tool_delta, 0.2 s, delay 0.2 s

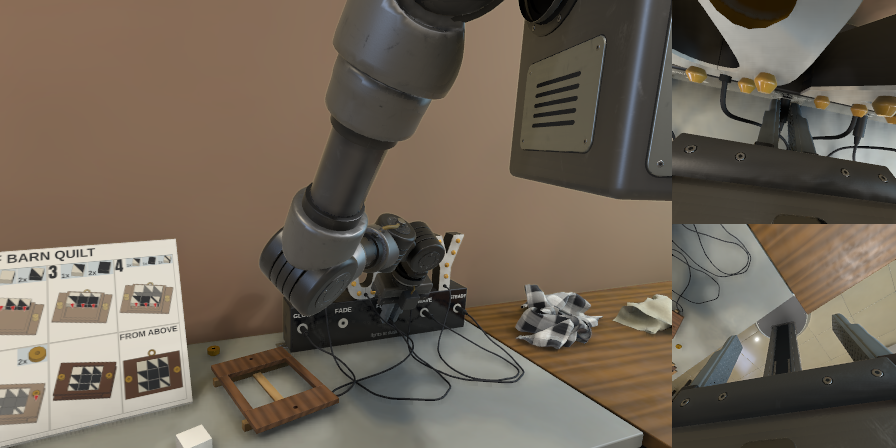R 466 20 647, 0 100 0, 100 0 -4, 110. L 124 369 871, -18 87 47, 94 0 34, 11. Camera 432, 0 19 98, 100 -2 0

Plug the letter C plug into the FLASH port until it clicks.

R504498501500500500500 L505500502500501499489
